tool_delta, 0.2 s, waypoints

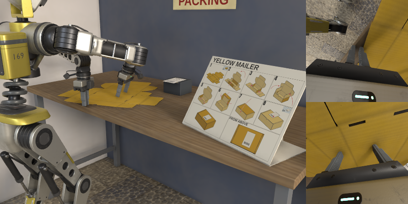R -173 421 1585, -30 95 10, -33 0 -94, 90. L -333 424 1397, 0 100 -1, 34 1 94, 12. Base. Camera 438, 0 29 96, 100 1 0

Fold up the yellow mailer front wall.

R504502514500500500501 L499509485499500499501
